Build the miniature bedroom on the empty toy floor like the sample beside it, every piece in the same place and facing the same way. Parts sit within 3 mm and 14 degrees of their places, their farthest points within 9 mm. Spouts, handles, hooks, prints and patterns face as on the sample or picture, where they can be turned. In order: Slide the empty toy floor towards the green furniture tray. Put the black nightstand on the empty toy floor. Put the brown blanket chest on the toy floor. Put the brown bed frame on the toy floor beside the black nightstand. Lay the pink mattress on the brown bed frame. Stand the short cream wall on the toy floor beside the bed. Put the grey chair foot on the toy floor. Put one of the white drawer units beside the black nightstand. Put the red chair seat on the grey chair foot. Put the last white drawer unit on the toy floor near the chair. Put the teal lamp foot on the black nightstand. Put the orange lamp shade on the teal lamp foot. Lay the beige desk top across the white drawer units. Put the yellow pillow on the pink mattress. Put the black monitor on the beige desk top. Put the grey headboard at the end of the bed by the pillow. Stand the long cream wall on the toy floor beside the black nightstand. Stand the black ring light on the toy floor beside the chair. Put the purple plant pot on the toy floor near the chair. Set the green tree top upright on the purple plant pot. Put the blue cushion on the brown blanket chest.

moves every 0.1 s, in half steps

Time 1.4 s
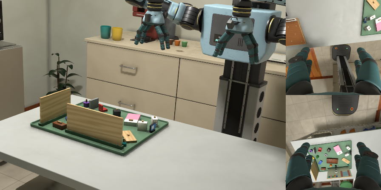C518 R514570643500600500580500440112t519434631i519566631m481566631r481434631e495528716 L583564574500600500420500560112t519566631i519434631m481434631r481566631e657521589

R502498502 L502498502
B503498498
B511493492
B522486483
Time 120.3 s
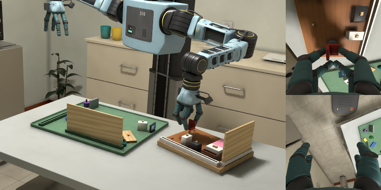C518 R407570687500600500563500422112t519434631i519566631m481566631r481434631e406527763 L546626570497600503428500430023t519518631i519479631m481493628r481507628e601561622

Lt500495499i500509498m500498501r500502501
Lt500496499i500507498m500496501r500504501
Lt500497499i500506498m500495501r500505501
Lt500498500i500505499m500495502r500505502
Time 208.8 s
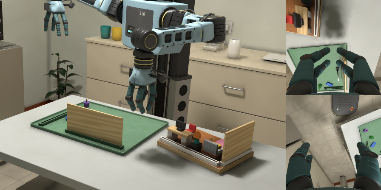C518 R407570687500600500563500422112t519434631i519566631m481566631r481434631e406527763 L502605548501600500443501418015t519515631i519485631m481484631r481515631e565545595

L356500546502488502500
L356500546500488502500
L360504547500490502500e386486495
L370510543500490500500
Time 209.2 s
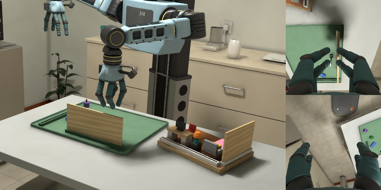C518 R406570687500600500563500422112t519434631i519566631m481566631r481434631e406527763 L478606555501600501449501414015t519515631i519485631m481484631r481515631e547543592

L403518532
L438522521
L471520512
L488512505
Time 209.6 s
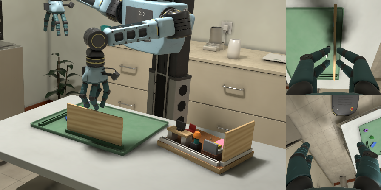C518 R406570687500600500563500422112t519434631i519566631m481566631r481434631e406527763 L467609559501600501450501413015t519515631i519485631m481484631r481515631e534543593

hold
hold
hold
L500514500498498502500
L500530496
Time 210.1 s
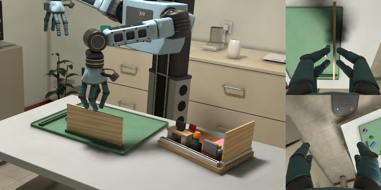C518 R406570687500600500563500422112t519434631i519566631m481566631r481434631e407527763 L466610559501600501451501413015t519515631i519485631m481484631r481515631e534543593

L500538496
L500536498
L502522502500500500500
hold
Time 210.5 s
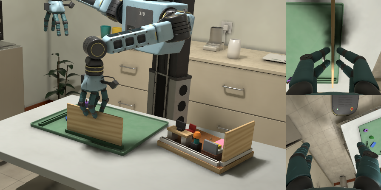C518 R406570687500600500563500422112t519434631i519566631m481566631r481434631e406527763 L466616558500600500451500413015t519515631i519485631m481484631r481515631e533546593

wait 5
L502500500
hold
hold
hold
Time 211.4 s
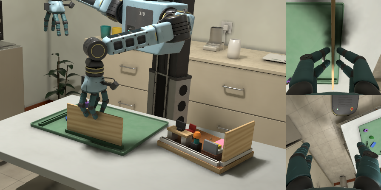C518 R406570687500600500563500422112t519434631i519566631m481566631r481434631e406527763 L466617558500600500451500413015t519515631i519485631m481484631r481515631e533546593

Lt500496500i500504500m500505500r500495500
hold
Li500504500m500505500r500495500
Lt500496500i500504500m500505500r500495500
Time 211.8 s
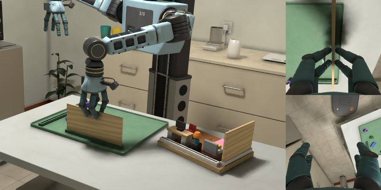C518 R406570687500600500563500422112t519434631i519566631m481566631r481434631e406527763 L466617558500600500451500413007t519511631i519488631m481489631r481511631e533546593

Lt500496500i500504500m500505500r500495500
Lt500496500i500504500m500503500r500499500
Lt500497499i500507498m500508497r500492497
Lt500487493i500521488m500523487r500477487
Lt500479487i500533477m500534476r500465476
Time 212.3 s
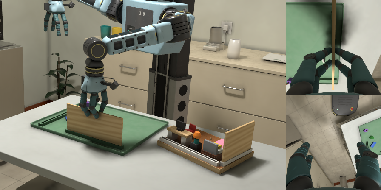C518 R406570687500600500563500422112t519434631i519566631m481566631r481434631e406527763 L466617558500600500451500413000t519508630i519492631m481492631r481508631e533546593

Lt500477484i500535473m500536472r500463471
Lt500477486i500534474m500536473r500464472
L502496502t500478486
L502492502t500478487i500534475
L502476502
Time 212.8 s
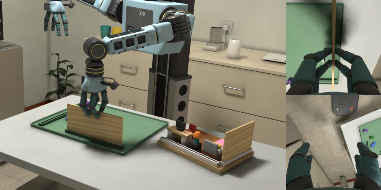C518 R406570687500600500563500422112t519434631i519566631m481566631r481434631e407527763 L466617558500600500451500413000t519508629i519492630m481492631r481507631e533546593

L502456502
L506424502
L516398499500502500500
L545390492500504500500
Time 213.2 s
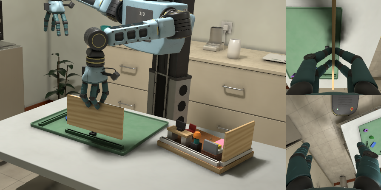C518 R406570687500600500563500422112t519434631i519566631m481566631r481434631e407527763 L467606558500600500451500413000t519508629i519492630m481492631r481507631e535542593

L580400482500506500500
L612420475500510500500
L631440469500512500500
L641460467500514500500
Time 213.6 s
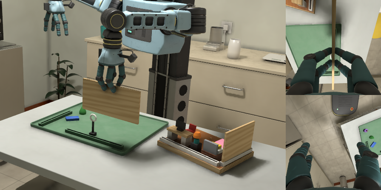C518 R406570687500600500563500422112t519434631i519566631m481566631r481434631e406527763 L482591554499600500447499415000t519508629i519492630m481492631r481507631e549538593

L643474466500514498500
L645488466500516498500
L645498466500516498500
L647510466500516498500
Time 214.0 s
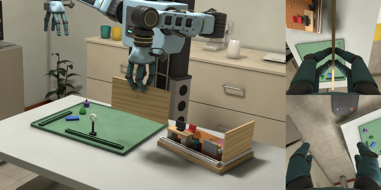C518 R407570687500600500563500422112t519434631i519566631m481566631r481434631e406527763 L507588547499600500439499421000t519508629i519492630m481492631r481507631e567542596

L645520466500516498500
L643534466500516500500
L637546467500514500500
L625564472500510498500
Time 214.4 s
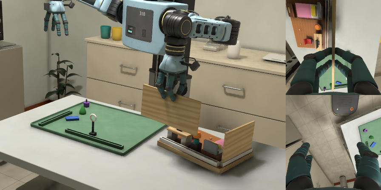C518 R407570687500600500563500422112t519434631i519566631m481566631r481434631e406527763 L528592542499600500433499426000t519508629i519492630m481492631r481507631e579547601

L604574476498508498500
L571570486498506498500
L541556493
L516534499
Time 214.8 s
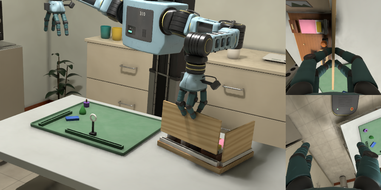C518 R407570687500600500563500422112t519434631i519566631m481566631r481434631e406527763 L545605538499600500429500429000t519508629i519492630m481492631r481507631e584551604

L506516500
hold
L502500502
hold
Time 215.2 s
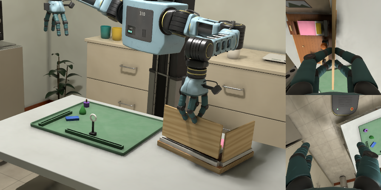C518 R407570687500600500563500422112t519434631i519566631m481566631r481434631e406527763 L546608537500600500429499429000t519508629i519492630m481492631r481507631e585551604

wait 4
L500496504
hold
L500496504
L500496504
hold
hold
L500500502498500498500
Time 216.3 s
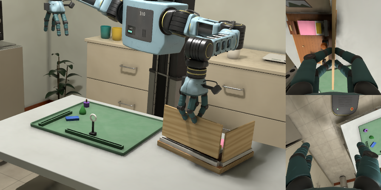C518 R407570687500600500563500422112t519434631i519566631m481566631r481434631e406527763 L546608538500600500429499429000t519508629i519492630m481492631r481507631e585551604

L498504502496502496500
L498508502t500479488i500534474m500536473r500464472
L498506504
L502504506
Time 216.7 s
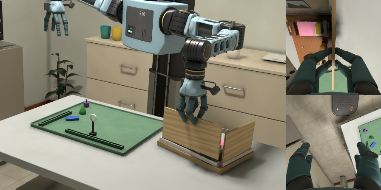C518 R407570687500600500563500422112t519434631i519566631m481566631r481434631e406527763 L546609537502600498429500430000t519508629i519492630m481492631r481507631e584551604

L503500508
hold
L502498502
L496498498
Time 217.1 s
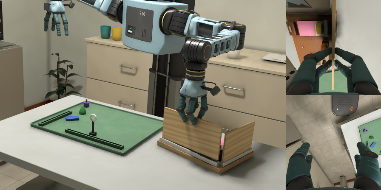C518 R407570687500600500563500422112t519434631i519566631m481566631r481434631e406527763 L546609538501600498429500430000t519508629i519492630m481492631r481507631e585551605

L494500496
hold
L498498502
L501498508
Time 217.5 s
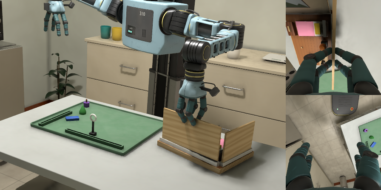C518 R407570687500600500563500422112t519434631i519566631m481566631r481434631e406527763 L545610537502600498429500430000t519508629i519492630m481492631r481507631e584551604

L503498512
L499500512
L495500512
L493502507502500502500
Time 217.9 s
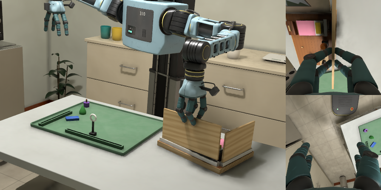C518 R407570687500600500563500422112t519434631i519566631m481566631r481434631e406527763 L545610538502600498429500430000t519508629i519492630m481492631r481507631e585551605

L496504504
L500506500504500504500
L504508498506500504500
hold
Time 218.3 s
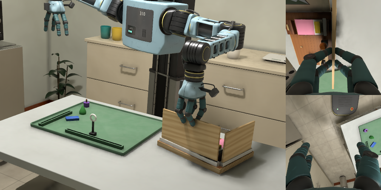C518 R407570687500600500563500422112t519434631i519566631m481566631r481434631e406527763 L545611538500600499429500430000t519508629i519492630m481492631r481508631e585551604

hold
hold
hold
hold
L500506504
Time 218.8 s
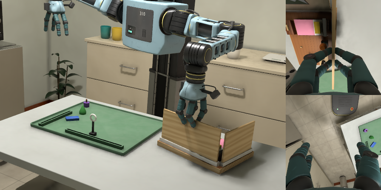C518 R407570687500600500563500422112t519434631i519566631m481566631r481434631e406527763 L545611538500600500429500430000t519508629i519492630m481492631r481508631e584551604

L500512504
L500516504
L498518504
L498514504
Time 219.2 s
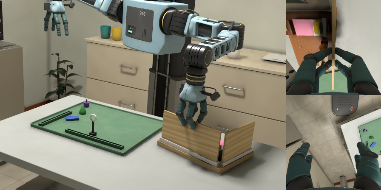C518 R407570687500600500563500422112t519434631i519566631m481566631r481434631e406527763 L546613538499600500429500430000t519508629i519492630m481492631r481507631e584551604

hold
hold
L498502504t500484492i500527483m500529481r500471481
L498498504t500494498i500510496m500511495r500489495
Lt500501500i500499500m500499500r500501500
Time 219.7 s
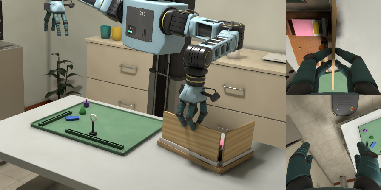C518 R407570687500600500563500422112t519434631i519566631m481566631r481434631e406527763 L545613538499600500429500430000t519508630i519492630m481492631r481508631e584551604

Lt500503500i500497500m500497500r500503500
L500498506t500504500i500496500m500496500r500504500
hold
Lt500501500
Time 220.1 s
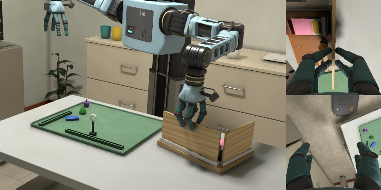C518 R406570687500600500563500422112t519434631i519566631m481566631r481434631e406527763 L545613538500600500429500430008t519512630i519488631m481488631r481512631e584551604

L502498502t500501500i500498500m500497500r500503500
Lt500502501i500498500r500503500
Lt500503501i500498500
hold
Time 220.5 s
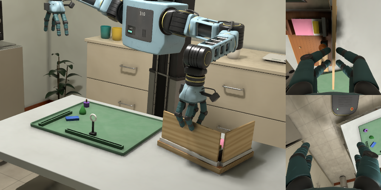C518 R407570687500600500563500422112t519434631i519566631m481566631r481434631e406527763 L545614538499600500429500430013t519514631i519486631m481485631r481515631e584551604

L500494504m500499500
L500476504i500499500
L500456502
L498444504
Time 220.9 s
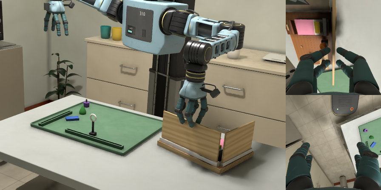C518 R407570687500600500563500422112t519434631i519566631m481566631r481434631e406527763 L545610538499600500429500430014t519515631i519485631m481485631r481515631e584551604

L491446507
L464462517502498502500
L436480527504494504500
L398494540507492507500
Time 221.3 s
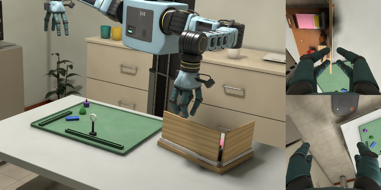C518 R407570687500600500563500422112t519434631i519566631m481566631r481434631e406527763 L538603540498600501430500428015t519515631i519485631m481484631r481515631e583550603

L373498550509490509500
L359498557509488511500
L355498558511486513500
L355498560511484515500
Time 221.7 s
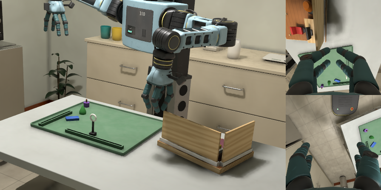C518 R406570687500600500563500422112t519434631i519566631m481566631r481434631e406527763 L515603549492599507435500424015t519515631i519485631m481484631r481515631e576548599

L353498560513484515500e434482474
L353498560513484515500
L353498558511484517500
L353502558511484517500
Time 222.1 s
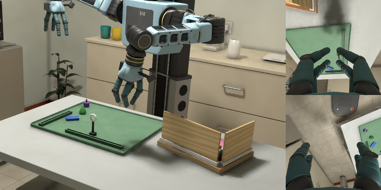C518 R406570687500600500563500422112t519434631i519566631m481566631r481434631e406527763 L489604559483598512443500418015t519515631i519485631m481484631r481515631e564546595

L355510558509486517500
L363526557507486515500
L375544552507488513500
L409550537
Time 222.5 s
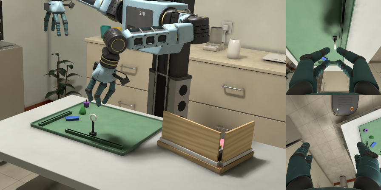C518 R406570687500600500563500422112t519434631i519566631m481566631r481434631e406527763 L468607567476596515449500414015t519515631i519485631m481484631r481515631e551546592

L444548523e452512498
L475534510500498504500e478508500
L494520505e488504499
L500506502e494502500
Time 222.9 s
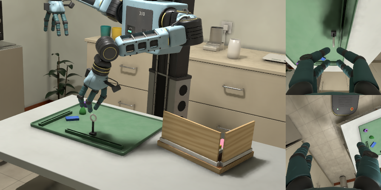C518 R406570687500600500563500422112t519434631i519566631m481566631r481434631e406527763 L461614570474595515450500413015t519515631i519485631m481484631r481515631e545548592

hold
hold
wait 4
L504500500
hold
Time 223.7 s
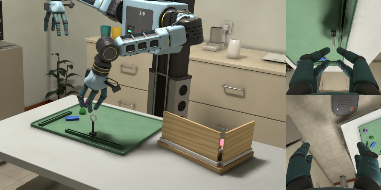C518 R406570687500600500563500422112t519434631i519566631m481566631r481434631e406527763 L461614570473595515450500413015t519515631i519485631m481484631r481515631e545548592

hold
hold
hold
L502522502500496500500t500498499i500503499m500503499r500496499
L502548500500494500500t500495498i500508497m500509497r500491497
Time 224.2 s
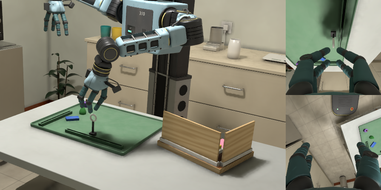C518 R406570687500600500563500422112t519434631i519566631m481566631r481434631e406527763 L461615570473595515451500413014t519515631i519485631m481485631r481515631e545548592

L502580500500494500500t500498499i500502499m500503499r500497499
L502594500t500496499i500507498m500507498r500493498
L502586502t500502502i500497502m500496502r500504502
L502564502
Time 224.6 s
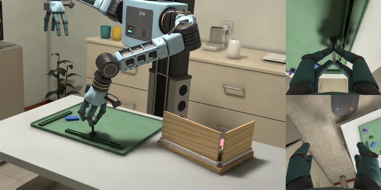C518 R406570687500600500563500422112t519434631i519566631m481566631r481434631e406527763 L461630569473595515453500412005t519511630i519490629m481491629r481509629e543553592

L502536502i500495502
Li500498501
Lm500499500
Lr500501500
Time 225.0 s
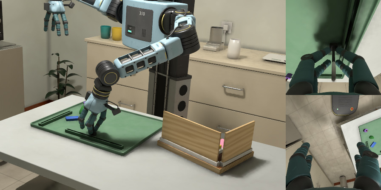C518 R406570687500600500563500422112t519434631i519566631m481566631r481434631e406527763 L461634569473595514453500412012t519514631i519486631m481486631r481514631e542555592

hold
hold
L500498504t500501499
L498498504
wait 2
